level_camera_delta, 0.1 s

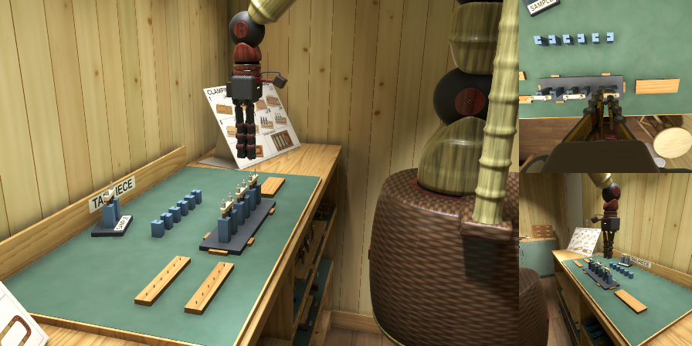R -29 271 1080, 0 100 -1, 27 1 96, 7. Camera 444, 0 29 96, 100 0 0

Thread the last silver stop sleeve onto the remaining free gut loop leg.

R509511522501500499493
